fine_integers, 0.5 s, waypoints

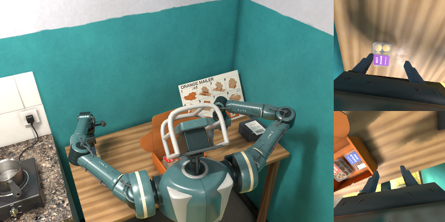R 391 -262 161, 0 -1 -100, 0 -100 1, 59. L 578 383 92, 0 -1 -100, -100 -7 0, 86. Base. Camera -777 306 1252, 79 -20 -58, -27 -96 -3
39054,-26210,16083,31355,-70,32,5946,57795,38303,9221,22947,-21321,107,8557,0,0,0

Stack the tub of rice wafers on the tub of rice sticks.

39061,-26211,16081,31358,-70,23,5946,60511,40088,8842,23749,-20550,158,8557,-13,-27,1
